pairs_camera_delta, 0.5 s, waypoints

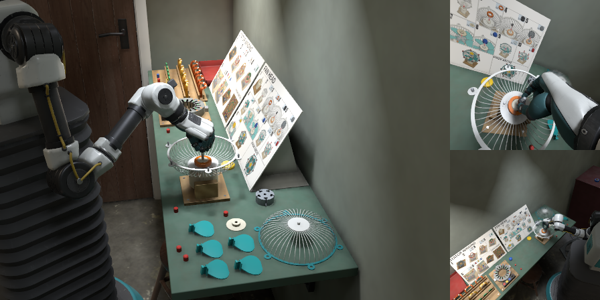R -68 -7 1404, 2 73 68, 100 2 -5, 4, tips 16 34 124, 16 61 125, 7 45 63, -10 43 56, -22 41 51. Base. Camera 848, -1 -87 -50

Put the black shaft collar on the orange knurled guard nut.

position x=+0 y=+26 z=+15 grip=-4 thumb thumb_x=+0 thumb_y=+8 thumb_z=-2 index index_x=+1 index_y=-8 index_z=-2 middle middle_x=+0 middle_y=+0 middle_z=+0 ring ring_x=+0 ring_y=-1 ring_z=+0 little little_x=+0 little_y=+0 little_z=+0 | base forward=+0 left=+0 turn_left=+0.0
